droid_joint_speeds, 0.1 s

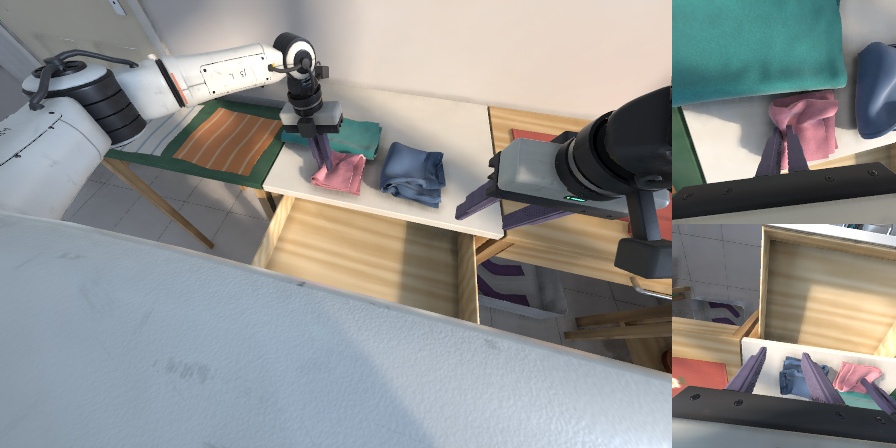R joints 121 49 -108 135 -89 78 -96, 381 -173 964, 29 0 -96, 0 100 0, 64. L joints 80 32 -86 73 -90 79 41, 557 154 823, 0 -18 -98, 0 -98 18, 10. Torso joints 323. Base. Head 14 60. Camera 134 16 1275, 48 12 -87, 25 -97 0

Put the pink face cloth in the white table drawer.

[0.00, 0.00, 0.00, 0.00, 0.00, 0.00, 0.00, 0.50, 0.00, 0.01, 0.01, 0.01, 0.00, -0.01, 0.00, 0.96, 0.000, 0.000, 0.000, 0.00, 0.00, 0.00]
